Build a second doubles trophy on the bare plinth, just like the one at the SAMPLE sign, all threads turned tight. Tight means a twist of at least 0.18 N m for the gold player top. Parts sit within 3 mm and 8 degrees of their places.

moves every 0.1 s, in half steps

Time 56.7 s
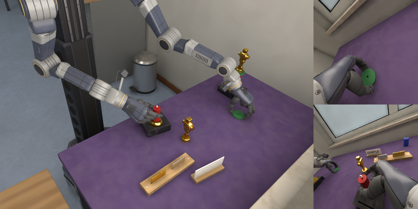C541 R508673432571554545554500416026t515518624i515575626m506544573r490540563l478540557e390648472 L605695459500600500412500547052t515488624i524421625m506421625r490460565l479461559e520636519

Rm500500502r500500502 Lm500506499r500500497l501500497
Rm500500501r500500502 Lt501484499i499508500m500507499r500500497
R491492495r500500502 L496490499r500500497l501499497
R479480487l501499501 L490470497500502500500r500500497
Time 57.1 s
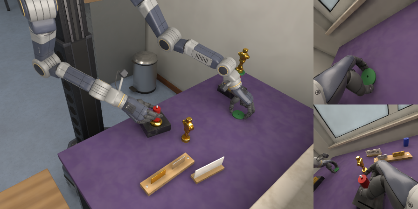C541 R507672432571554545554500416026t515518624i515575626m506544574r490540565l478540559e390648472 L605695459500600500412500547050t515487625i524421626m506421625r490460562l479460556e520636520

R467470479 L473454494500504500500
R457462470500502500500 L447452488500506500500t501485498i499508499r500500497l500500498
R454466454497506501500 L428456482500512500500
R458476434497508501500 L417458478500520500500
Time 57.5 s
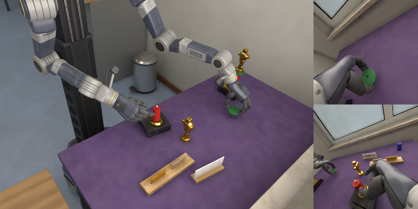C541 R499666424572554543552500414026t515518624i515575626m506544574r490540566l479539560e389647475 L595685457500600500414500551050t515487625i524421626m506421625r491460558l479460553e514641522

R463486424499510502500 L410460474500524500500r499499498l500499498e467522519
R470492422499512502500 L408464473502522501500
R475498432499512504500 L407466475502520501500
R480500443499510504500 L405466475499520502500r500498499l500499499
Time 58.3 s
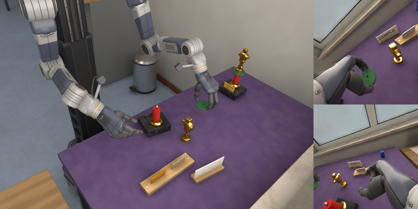C541 R490664400574557534542500409026t515518624i515575626m506544574r490540566l479539560e396650469 L555670445501600500434501575050t515487625i524421626m506421625r490458556l478458551e499648527

L407468475501518503500
L405470475502518501500
L407470475500518500500
L407470475499520502500
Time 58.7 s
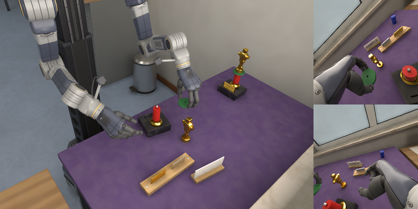C541 R490664400575557534541500409026t515518624i515575626m506544574r490540566l479539560e396650469 L534664440501600500444500583050t515487625i524421626m506421625r490458556l478458551e496649525

L409472476499522502500
L411476477500524500500
L421484479500520500500e507496490
L434492484499512502500
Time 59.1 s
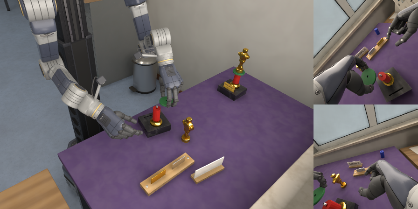C541 R490664400575557534541500409026t515518624i515575626m506544574r490540566l479539560e396650469 L515659434501600500459500591050t515487625i524421626m506421625r490458556l478458551e496649523

L451502489499506502500
L472512496500504500500
L488514498
hold
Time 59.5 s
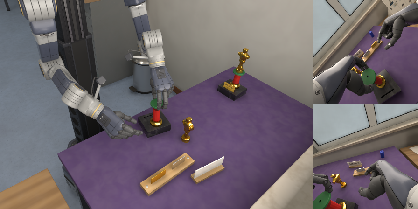C541 R490664400575557534541500409026t515518624i515575626m506544574r490540566l479539560e396650469 L508661432500600500462500592050t515487625i524421626m506421625r490458556l478458551e494649523

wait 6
R499498502
hold
hold
Rt500499501i500501500m500500501
Rt500493502i501509501m499501512
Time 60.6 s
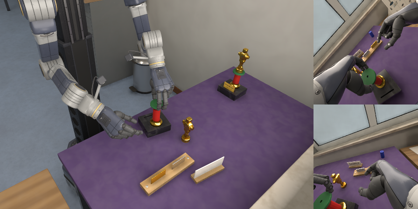C541 R490664400575557534541500409027t515518624i515576626m506543574r490540566l479539560e396650469 L508661432500600500462500592050t515487625i524421626m506421625r490458556l478458551e494650523

Rt500482502i504519501m498513534
Rt500475499i504521499m498541546
Rt500478497i506518498m500554536
Ri505512498m502547515
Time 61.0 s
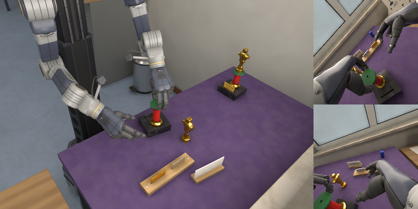C541 R490664400575557534541500409081t515493625i520599626m504580624r490540566l479539560e396650469 L508661432500600500462500592050t515487625i524421626m506421625r490458556l478458551e494650523

Rm502526501 Lt502485498i500508499r500499500
Rm501511499
hold
L497500503
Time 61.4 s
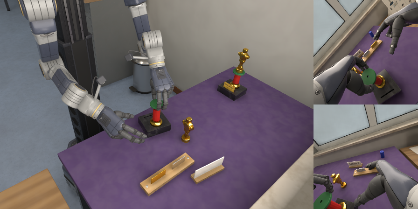C541 R490664400575557533541500409096t515488623i523605624m506606625r490540566l479539560e396650469 L508661432500600500462500592050t516487625i524422626m506421625r490457556l478458551e494650523

L496502505504502501500
L496502505
L499506504
L499508502
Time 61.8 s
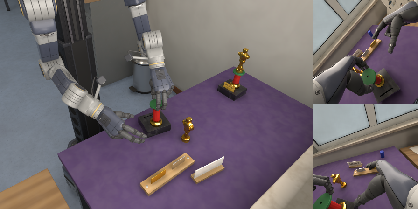C541 R490664400575557534541500409096t515488623i523605624m506607625r490540566l479539560e396650469 L508662433500600502463498593050t516487625i524422626m506421625r490457556l478458551e494650523

L499508502
L499508502
L499508502
L497508501
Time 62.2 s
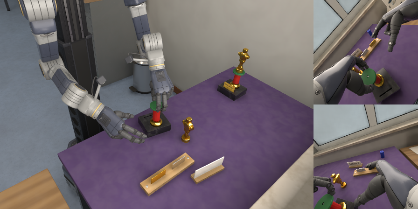C541 R490664400575557534541500409096t515488623i523605624m506607625r490540566l479539560e396650469 L508664433500600502463498593050t516487625i524422626m506421625r490457556l478458551e493650524

L497508501
L499508502
L499508502
L499506502
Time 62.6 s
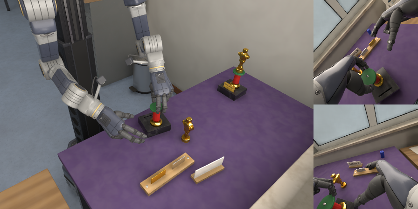C541 R490664400575557534541500409096t515488623i523605624m506607625r490540566l479539560e396650469 L508666433500600502463498593050t516487625i524422626m506421625r490457556l478458551e492650525

hold
hold
Rt500508501i500489501m500491500 Lt500492499i499504499m500503499
Rt500511501i500485501m500488500 Lt500501500i500501500m500501500
Rt500515501i500487500m500488500 Lt500501500i500499500m500499500
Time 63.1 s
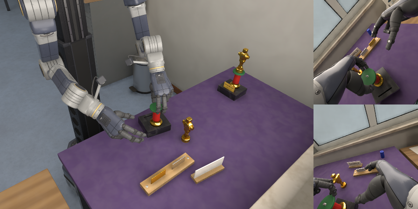C541 R490664400575557534541500409086t515495624i523595626m506599625r490540566l479539560e396650469 L508666433500600502463498593052t516488625i524421625m506421625r490457556l478458551e492650525

Rt500512500i500489500m500488500 Lt500502500i500497500m500497500
Rt500512500i500488500m500488500 Lt500503500i500496500m500496500
Rt500513500i500488500m500488500 Lt500507500i500492500m500493500r500501502l500501501
Rt500512500i500490500m500488500 Lt500505500r500503503l501503503
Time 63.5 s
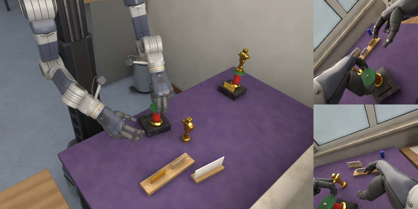C541 R490664400575557533541500409055t515511624i523580625m506584625r490540566l479539560e396650469 L508666433500600502463498593061t516492625i525416626m506416625r490457556l478458551e492650525

Rt500509500i500495500m500490500 Lt499502500i499496500r500502506l500501504
Rt500502500i500497500m500495500 Lr500501504l500501503
Rt500502500m500497500 Ll500499504
Rt500502500i500497500 Lr500500502l501501504
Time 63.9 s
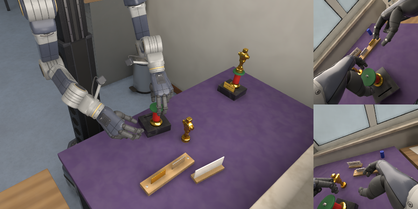C541 R490664400575557533541500409041t515518625i523574625m506574625r490540566l479539560e396650469 L508666433500600502463498593067t515494625i524412626m506413625r490460562l478460556e492650525

Rt500502500i500499500 Li500501500l501501504
R503498503498496499500 L497490501499498502500r500500502
R511498505493490502500 L499474502496496505500r500500502
R517498507489482503500 L502466507489494507500r500500502
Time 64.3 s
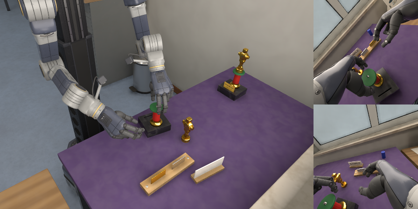C541 R491664401573559535544498410038t515520625i523573625m506573625r490540566l479539560e396650468 L508664433498600501461498592066t515494625i524413626m506413625r490460564l479461559e493650524

R524496510486476504500 L507472513484488512500r500500502
R529494509482474503500 L507484519480482519500
R530496511480472504500 L507496523476482522500
R531496514480470504500 L511504526477480520500
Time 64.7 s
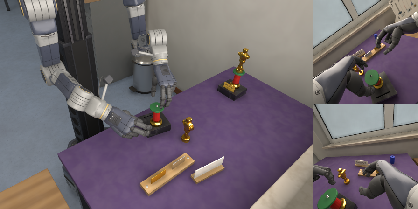C541 R497663403564565540561489422038t515520625i523573625m506573625r490540566l479539560e400652461 L509660436486598485451506587066t515494625i524413626m506413625r490460566l479461560e484652530

R532494512482468505500 L512508529477480520500
R532494510482468505500 L513512531475480521500
R532494510480470504500 L513518533475480521500
R532496512480470504500 L513520533475480519500
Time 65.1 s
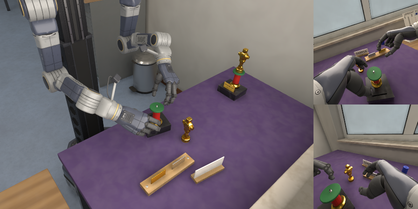C541 R504663405551574544578481441038t515520625i523573625m506573625r490540566l479539560e406653451 L512662441475590464436512576066t515494625i524413626m506413625r490460566l479461560e466652537

R533496515480470504500 L511522533477480520500
R533494515480470504500 L509526530476482522500
R532494512480470504500 L509528526475482519500
R532496512482470505500 L508530521477480520500
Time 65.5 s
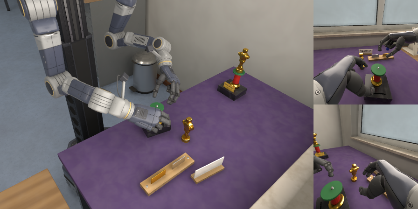C541 R511662408538582543590477464038t515520625i523573625m506573625r490540566l479539560e412652442 L514667447468577444424515563066t515494625i524413626m506413625r490460566l479461560e451648539

R533496515482470505500 L505532518477482520500
R533496515480470504500 L502532515478484518500
R531494514480470504500 L501528511483484516500
R531494514480470504500 L500522506488488513500e481492492
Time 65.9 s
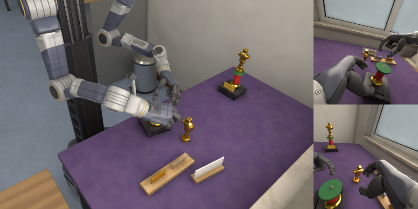C541 R518662410525589537597477490038t515520625i523573625m506573625r490540566l479539560e420649432 L515674449467562429415512550066t515494625i524413626m506413625r490460566l479461560e444646539

R531496514480470504500 L499516504491492508500
R533496515480468502500 L499510502494496505500
R533496515482468503500
R531494514482470505500
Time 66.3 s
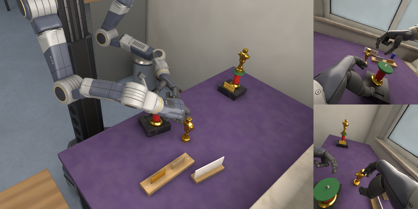C541 R525662413514595529597480517038t515520625i523573625m506573625r490540566l479539560e429644425 L515676449467557425412511547066t515494625i524413626m506413625r490460566l479461560e442645538

R531494516480470504500
R531496516480470504500
R531496516480470504500
R531496516480470504500
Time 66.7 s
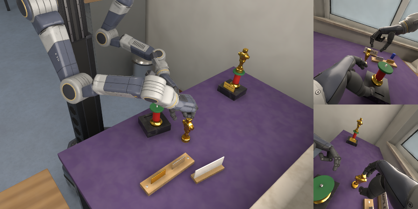C541 R532661416505599516590488542038t515520625i523573625m506573625r490540566l479539560e438637419 L515676449467557425412511547066t515494625i524413626m506413625r490460566l479461560e442645538

R529496515482472503500e541462477
R527496515484474503500
R522496511485478502500
R516496509489484501500
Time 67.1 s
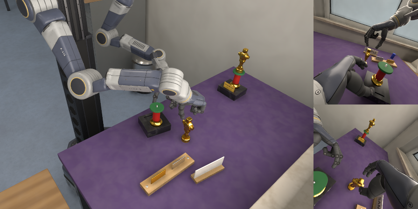C541 R538661418501600504580497560038t515520625i523573625m506573625r490540566l479539560e447629415 L515676449467557425412511547066t515494625i524413626m506413625r490460566l479461560e442645538

R510498507493488502500
R505498506496492501500
hold
hold
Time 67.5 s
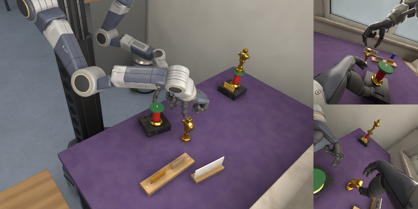C541 R540661419500600500576500565038t515520625i523573625m506573625r490540566l479539560e450627415 L515676449467557425412511547066t515494625i524413626m506413625r490460566l479461560e442645538

hold
hold
hold
R500510500500506500500 Lt500496500i500504500m500505500
R498524499498512499500
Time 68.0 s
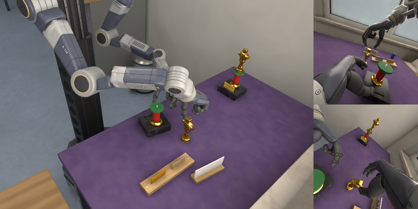C541 R540663418500600500578500562038t515520625i523573625m506573625r490540566l479539560e449627416 L515676449467557425412511547062t515492625i524415626m506415625r490460566l479461560e442645538

R497534501498514499500 Li500504500m500505500
R498538499500514500500 Lt500497500i500504500m500503500
R498542499 Lt500496500
R498542499 Lt500499500i500501500
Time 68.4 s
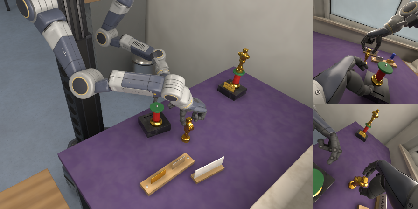C541 R540671418499600500583500556038t515520625i523573625m506573625r490540566l479539560e447631418 L515676449467557425412511547054t515488625i524419626m506419625r490460566l479461560e442645538

R497534501 Lt500495500i500503500m500504500r500500499l500500499
R499524502 Lt500499500i500501500m500501500r499500500l500499500
R499512502 Lt500493499i500504499m500503499r500500499l500500499
Lt500501500i500499500m500498500r500500501l500500501
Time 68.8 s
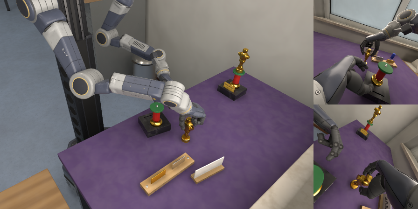C541 R540676418500600500583500556038t515520625i523573625m506573625r490540566l479539560e446632419 L515676449467557425412511547046t515484624i523423625m506422625r490460565l479461559e442645538

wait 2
Lt500501500
hold
Rt500504500i500496500m500496500
Rt500505500i500495500m500495500
Rt500505500i500495500m500495500
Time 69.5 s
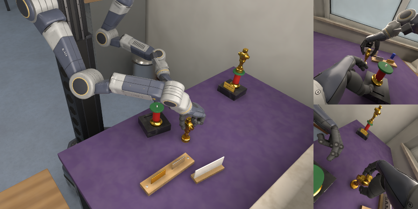C541 R540676418500600500583500556032t515523625i523570625m506570625r490540566l479539560e446632419 L515676449467557425412511547052t515487625i524420626m506420625r490460566l479461560e442645538

Rt500505500i500495500m500495500
Rt500505500i500495500m500495500
Rt500505500i500495500m500495500
Rt500505499i500497499m500498499
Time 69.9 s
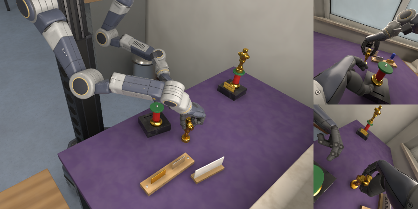C541 R540676418500600500583500556024t515526625i524565626m506565626r490540566l479539560e446632419 L515676449467557425412511547052t515487625i524420626m506420625r490460566l479461560e442645538

Rt501516495i499493498m500493497r500501498l500501498
Rt503527491i498489496m500489495r500500497l501500497
Rt503529489i498487495m500487494r500500497l501500497
Ri498485495m499485494r500500497l501500497
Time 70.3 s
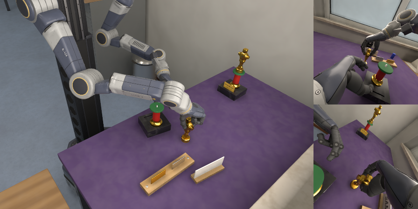C541 R540676418500600500583500556021t515529624i523565625m507565625r490540563l479539557e446632419 L515676449467557425412511547052t515487625i524420626m506420625r490460566l479461560e442645538

R497498501r500500497
R497494501r500500497l500500498 L496500499
R497474501r500500497l500500498 L490506486
R497450501 L484514472
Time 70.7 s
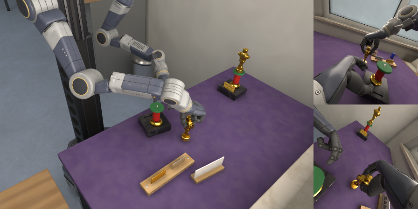C541 R540673418500600500583500556021t515529624i523565625m506565625r490540559l479539554e446632418 L514677447467557425412511547052t515487625i524420626m506420625r490460566l479461560e442645539

R495426503500494500500r500501497l500501498 L481524467
R490410505500490500500 L482532471
R477402512500486500500 L489530482
R461404519500484500500r500501499l500501499 L495526494
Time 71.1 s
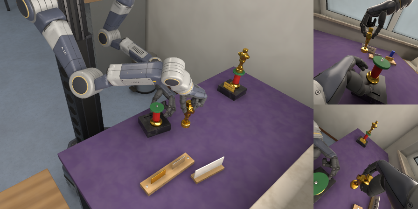C541 R536653420500600500578500563021t515529624i523565625m506565625r490541557l479540552e448628415 L511684442467557425412511547052t515487625i524420626m506420625r490460566l479461560e444646539

R441416528500486500500 L498520499
R426432536500486500500 L497516501
R416452541502486501500r499501499l500501499 L497516501
R414466542501486503500 L499514502
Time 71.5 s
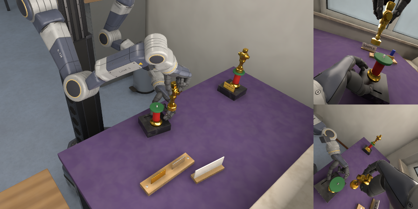C541 R523640426501600500572499570021t515529624i523565625m506565625r490542556l478542551e443631415 L511686441467557425412511547051t516487625i524420626m507420625r490460566l479461560e445646539

R421484538501486503500 L497514501
R436498530501488503500e467524504
R462514520501492503500 Lt497501500
R482522509501496503500
